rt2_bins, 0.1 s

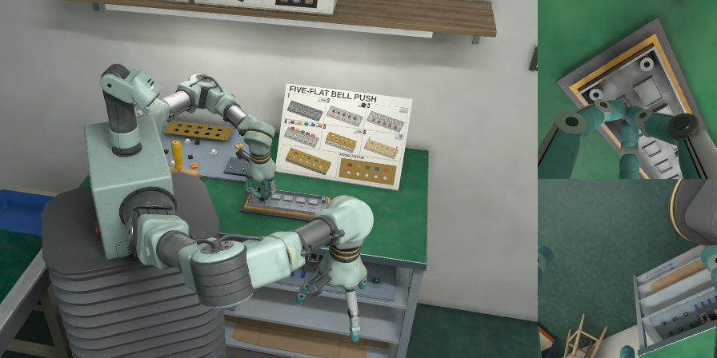R 383 -438 276, 0 0 -100, 0 100 0, 142, tips 0 -82 147, 71 41 147, -71 41 147. L 421 244 48, 6 9 -99, 49 86 11, 4, tips 0 6 145, 11 -4 147, -11 -4 147. Base. Camera -16 -1226 1254, 24 76 -60, 96 -30 0

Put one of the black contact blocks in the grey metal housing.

0 128 128 128 128 128 128 0 128 128 128 128 128 128 128 128 128 128 128 127 128 128 128 255 128 128 128 128 128 128 128 128 128 128 128 128
